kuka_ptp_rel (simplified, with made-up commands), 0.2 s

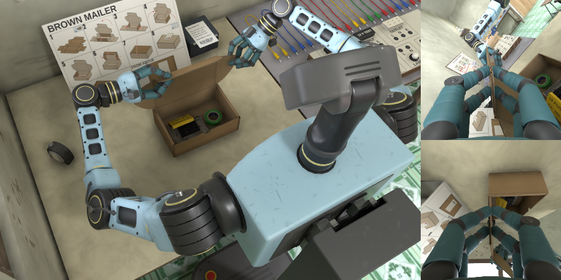R joints 54 42 -50 74 101 -78 -159, 556 -165 162, 2 68 -73, -100 4 1, 0, tips 18 -5 131, 19 8 130, -19 6 131, -19 -9 131. L joints 37 28 -25 72 121 -81 -45, 531 82 246, -5 -100 -8, -58 10 -81, 0, tips 19 6 130, 19 -7 131, -19 -4 130, -19 8 131. Torso joints 758. Base. Camera -136 338 1098, 43 -27 -86, -48 -88 3

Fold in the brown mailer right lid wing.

R: PTP_REL {A1 -0.01, A2 0.03, A3 0.01, A4 0.06, A5 0.00, A6 0.00, A7 0.03}
L: PTP_REL {A1 -2.26, A2 0.87, A3 0.56, A4 3.33, A5 -2.14, A6 2.17, A7 -13.60}
L: GRIP(0.5)
L: SET_ring({ring_x 0.0, ring_y -1.4, ring_z -1.1})
